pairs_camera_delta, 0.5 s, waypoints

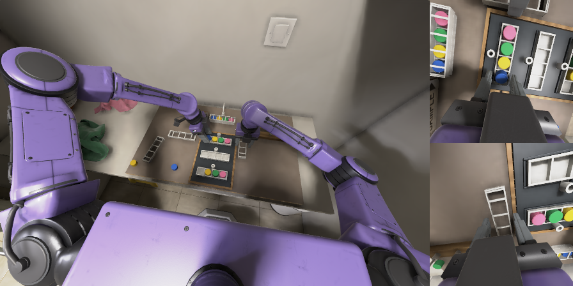R 135 2 682, 0 52 86, -99 -13 7, 51. L -36 -33 689, 34 54 77, -17 84 -51, 41. Base. Head 9 59. Camera 628, 0 -51 -86

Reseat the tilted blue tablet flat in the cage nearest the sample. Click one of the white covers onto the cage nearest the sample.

R: position x=+1 y=+2 z=+1 grip=-22 | L: position x=+0 y=+1 z=+1 rotation rx=+0.1 ry=+0.0 rz=+0.0 grip=-18 | base forward=+0 left=+0 turn_left=+0.0 | head pan=+0.0 tilt=-0.1
